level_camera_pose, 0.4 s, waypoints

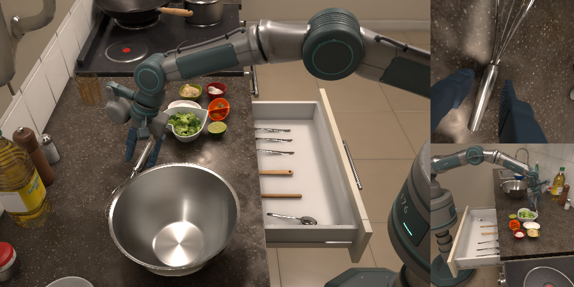R -218 710 709, -34 94 -10, -93 -31 18, 42. Camera 892, 0 69 73, 100 1 0
R445678427466594490407469518042

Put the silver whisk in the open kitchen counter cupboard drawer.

R446680427
